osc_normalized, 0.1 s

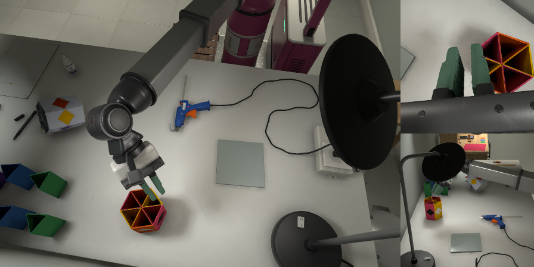R 153 1074 929, -52 48 -71, 69 73 0, 13. Camera 42 1204 1485, 5 -46 -89, -99 -15 3

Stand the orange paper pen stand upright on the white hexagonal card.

[-0.008, -0.037, 0.079, 0.000, 0.000, 0.000, -0.11]
